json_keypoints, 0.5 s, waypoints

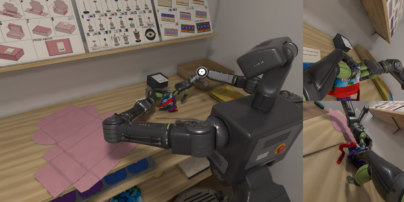R 541 -21 792, 3 23 -97, 11 97 24, 74, tips 15 16 124, 23 106 124, 6 105 126, -10 40 66, -21 39 60. L 555 51 852, -4 -99 -14, -100 4 0, 0, tips 16 -41 124, 24 -51 125, 6 -49 123, -10 -43 56, -22 -42 51. Base. Camera -291 546 1466, 75 -34 -57, -40 -91 2
{"right": {"points": [537.1, -48.8, 909.0, 535.5, -66.2, 781.3, 546.0, 24.7, 803.4], "thumb": [15.4, 16.1, 124.3], "index": [23.5, 106.1, 124.2], "middle": [6.4, 104.5, 125.8], "ring": [-9.7, 40.3, 65.7], "little": [-21.4, 39.0, 59.5]}, "left": {"points": [559.9, 170.1, 868.2, 545.0, 51.8, 851.8, 565.0, 50.9, 851.9], "thumb": [15.5, -40.8, 123.6], "index": [23.9, -51.0, 125.4], "middle": [5.6, -48.7, 123.1], "ring": [-10.1, -42.7, 55.8], "little": [-21.9, -41.9, 51.2]}, "base": [0.0, 0.0, 0.000]}

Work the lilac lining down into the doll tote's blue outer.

{"right": {"points": [536.5, -50.8, 928.8, 534.5, -78.5, 802.7, 545.3, 15.2, 818.1], "thumb": [15.9, 16.0, 124.3], "index": [23.5, 106.2, 124.4], "middle": [6.8, 106.6, 124.9], "ring": [-9.8, 40.4, 65.4], "little": [-20.9, 39.0, 59.1]}, "left": {"points": [560.0, 170.7, 867.6, 544.8, 51.7, 856.7, 565.1, 50.8, 856.8], "thumb": [21.2, -80.8, 99.0], "index": [17.5, -29.5, 113.6], "middle": [4.4, -32.1, 112.5], "ring": [-10.6, -42.2, 56.2], "little": [-21.3, -41.0, 51.9]}}
